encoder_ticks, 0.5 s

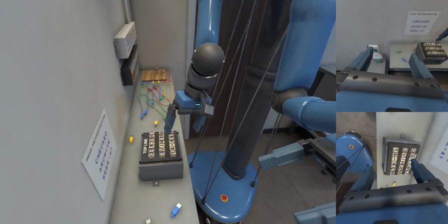R joints -54 26 90 -16 -111 142, 421 166 194, 24 -9 -97, 97 -6 25, 94. L joints 67 2 119 67 -101 109, 402 455 292, 84 -33 -42, -43 -89 -16, 94. Torso joints 803. Base. Camera 620 514 552, -32 -74 -59, -91 42 -3
1428,2342,3067,1872,789,3668,94,2809,2068,3402,2815,898,3287,94,803,0,0,2048

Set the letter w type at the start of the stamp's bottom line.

1421,2347,3080,1869,770,3617,94,2809,2068,3402,2815,898,3287,94,803,0,0,2048
